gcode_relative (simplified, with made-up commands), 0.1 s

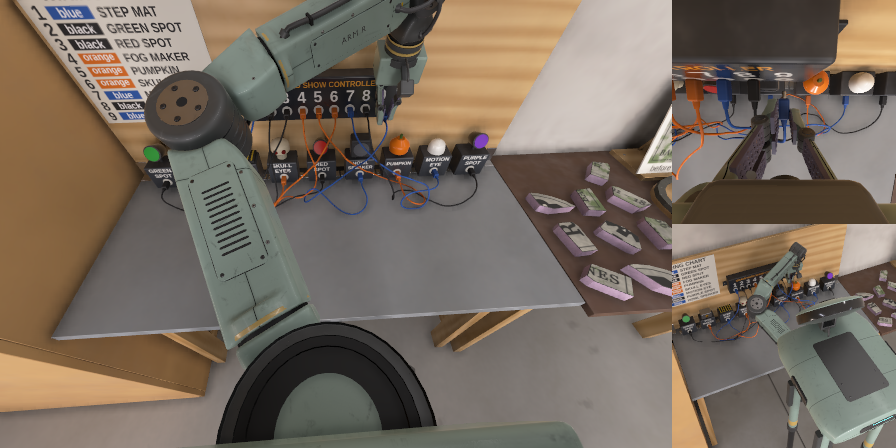R 787 -154 232, 29 0 -96, 0 -100 0, 13. Base. Head -4 52. Camera 231 -5 543, 61 -4 -79, -7 -100 0

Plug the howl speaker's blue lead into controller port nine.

G91 G1 X4.3 Y-0.4 Z-0.2 A0.1 B1.0 C-0.6 S0.3
